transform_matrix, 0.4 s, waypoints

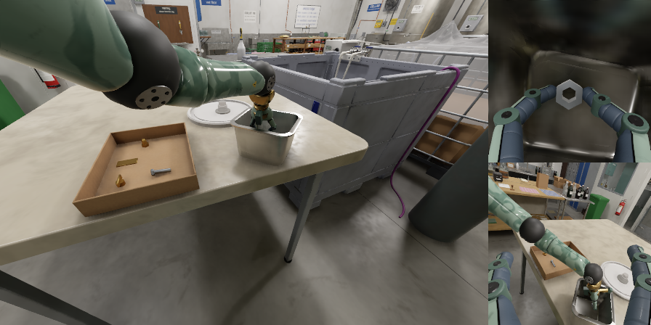R 398 -53 424, -18 98 -9, 93 20 32, 83, tips 0 -50 96, 0 49 97. L 556 182 54, 39 3 -92, 10 -99 1, 18, tips 0 14 96, 0 -14 97. Camera 110 37 293, 72 34 -61, 42 -91 0
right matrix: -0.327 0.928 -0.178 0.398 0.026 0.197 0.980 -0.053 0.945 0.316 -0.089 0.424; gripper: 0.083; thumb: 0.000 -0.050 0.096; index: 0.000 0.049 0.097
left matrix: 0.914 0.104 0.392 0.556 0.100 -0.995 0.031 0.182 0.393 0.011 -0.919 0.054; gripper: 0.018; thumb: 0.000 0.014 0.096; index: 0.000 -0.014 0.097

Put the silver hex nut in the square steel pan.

right matrix: -0.328 0.928 -0.178 0.398 0.026 0.197 0.980 -0.053 0.944 0.317 -0.089 0.424
left matrix: 0.907 0.112 0.407 0.560 0.108 -0.994 0.033 0.181 0.408 0.014 -0.913 0.021; gripper: 0.003; thumb: 0.000 0.012 0.095; index: 0.000 -0.011 0.096
